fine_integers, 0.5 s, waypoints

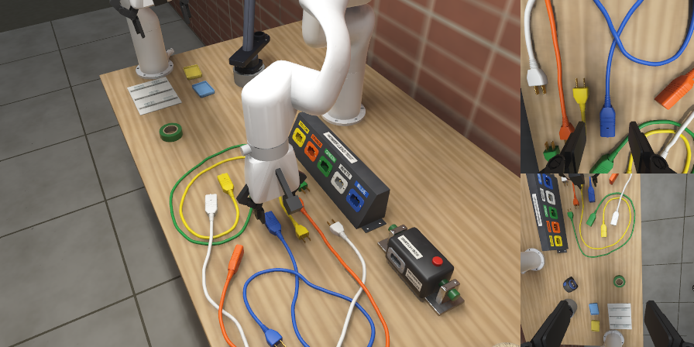R 389 31 365, 0 13 -99, 73 -68 -9, 89. L 526 335 76, 4 6 -100, 78 -63 0, 55. Camera 1080 622 761, -63 -36 -69, -44 89 -6
38890,3059,36502,-27679,-11970,-772,8899,52583,33524,7637,-28024,-13422,-974,5500

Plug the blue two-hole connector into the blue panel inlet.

38886,3062,36503,-27679,-11971,-771,8900,52684,33674,2825,-28021,-13428,-976,5500
